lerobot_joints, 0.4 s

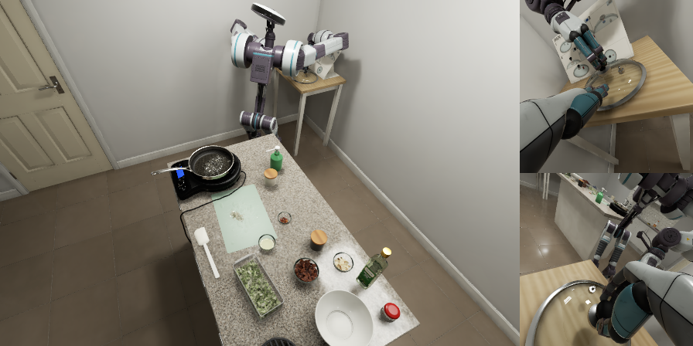R joints 116 37 -110 81 127 -92 -122, 678 -198 942, 0 -2 -100, -95 32 0, 31, tips 20 30 153, 34 81 155, 9 82 154. L joints 114 27 -122 129 27 -68 102, 528 -58 860, 3 -2 -100, -93 37 -4, 35, tips 72 -128 91, 38 -177 119, 6 -190 125. Torso joints 479. Base. Camera -1805 -561 2128, 65 21 -73, 32 -95 1
{"right_j1.pos": 116.3, "right_j2.pos": 36.8, "right_j3.pos": -110.4, "right_j4.pos": 81.2, "right_j5.pos": 126.9, "right_j6.pos": -92.5, "right_j7.pos": -122.4, "right_grip.pos": 26, "right_thumb_x.pos": 20.4, "right_thumb_y.pos": 29.8, "right_thumb_z.pos": 152.7, "right_index_x.pos": 34.1, "right_index_y.pos": 81.3, "right_index_z.pos": 154.5, "right_middle_x.pos": 8.8, "right_middle_y.pos": 81.8, "right_middle_z.pos": 153.6, "left_j1.pos": 113.8, "left_j2.pos": 26.6, "left_j3.pos": -121.8, "left_j4.pos": 128.7, "left_j5.pos": 27.0, "left_j6.pos": -67.6, "left_j7.pos": 102.1, "left_grip.pos": 29, "left_thumb_x.pos": 72.2, "left_thumb_y.pos": -128.1, "left_thumb_z.pos": 91.4, "left_index_x.pos": 37.6, "left_index_y.pos": -177.3, "left_index_z.pos": 119.0, "left_middle_x.pos": 6.1, "left_middle_y.pos": -189.8, "left_middle_z.pos": 125.4, "t1.pos": 479.4, "forward.pos": 0.0, "left.pos": 0.0, "turn_left.pos": 0.0}

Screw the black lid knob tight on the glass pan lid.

{"right_j1.pos": 117.4, "right_j2.pos": 48.9, "right_j3.pos": -111.2, "right_j4.pos": 91.1, "right_j5.pos": 131.4, "right_j6.pos": -63.2, "right_j7.pos": -83.0, "right_grip.pos": 14, "right_thumb_x.pos": 24.2, "right_thumb_y.pos": 60.9, "right_thumb_z.pos": 143.5, "right_index_x.pos": 31.3, "right_index_y.pos": 64.2, "right_index_z.pos": 149.5, "right_middle_x.pos": 8.1, "right_middle_y.pos": 67.4, "right_middle_z.pos": 147.9, "left_j1.pos": 114.2, "left_j2.pos": 26.1, "left_j3.pos": -121.9, "left_j4.pos": 127.9, "left_j5.pos": 29.5, "left_j6.pos": -66.7, "left_j7.pos": 100.9, "left_grip.pos": 28, "left_thumb_x.pos": 72.2, "left_thumb_y.pos": -128.1, "left_thumb_z.pos": 91.4, "left_index_x.pos": 38.6, "left_index_y.pos": -172.3, "left_index_z.pos": 125.0, "left_middle_x.pos": 6.0, "left_middle_y.pos": -189.7, "left_middle_z.pos": 125.4, "t1.pos": 479.4, "forward.pos": 0.0, "left.pos": 0.0, "turn_left.pos": 0.0}
